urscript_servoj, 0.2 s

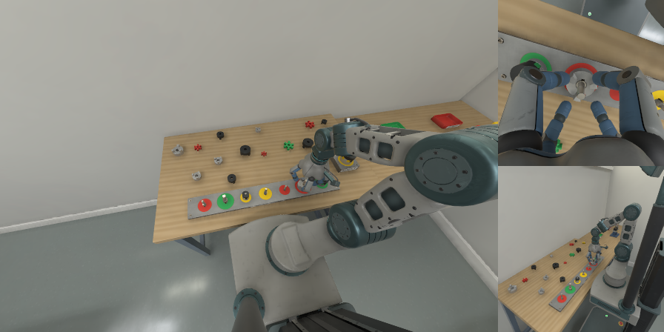R joints 87 -88 -7 144 0 44 -60, 295 -163 59, 0 0 -100, 49 87 0, 55, tips 0 -37 158, 37 0 157, 0 38 157, -37 0 158. Torso joints 576. Base. Head -12 56. Camera 9 148 686, 55 -12 -83, -21 -98 0
servoj([1.5194, -1.5316, -0.1307, 2.5081, 0.0009, 0.7605, -1.0511])
rq_move(167)
set_thumb([0.000, -0.037, 0.158])
set_index([0.037, 0.000, 0.157])
set_middle([0.000, 0.038, 0.157])
set_ring([-0.037, 0.000, 0.158])
set_torso([0.576])
set_base([0.000, 0.000, 0.0000])
set_head([-0.2149, 0.9792])

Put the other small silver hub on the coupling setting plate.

servoj([1.4660, -1.5000, -0.1049, 2.4173, -0.0023, 0.8347, -1.1054])
rq_move(186)
set_thumb([0.000, -0.033, 0.157])
set_index([0.031, 0.000, 0.155])
set_middle([0.000, 0.031, 0.155])
set_ring([-0.030, 0.000, 0.156])
set_base([0.000, 0.000, 0.0001])
set_head([-0.2119, 0.9762])
